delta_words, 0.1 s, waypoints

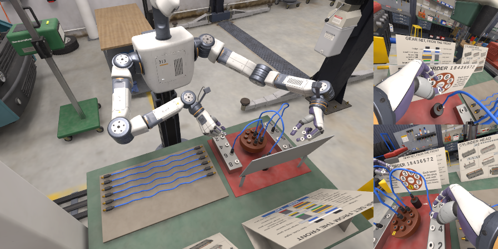R 144 705 613, 76 66 3, 7 -4 -100, 9, tips 15 30 124, 15 64 126, 6 42 71, -10 40 65, -22 40 58. L 419 639 519, -76 60 -25, -30 1 95, 9, tips 15 -30 125, 15 -64 125, 6 -43 74, -10 -40 66, -21 -40 59. Base. Camera 902, -3 73 68, 100 4 0

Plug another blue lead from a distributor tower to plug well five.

R left 50 up 2 near 21 ccw 3 tipleft 5 close 1t500500500i500500500m500500501r500500500l501500501 L left 9 up 20 near 10 tipaway 2 ccw 1 tipright 5 open 1t500500500i499499500m500500499r500500500l500500499 B500500500
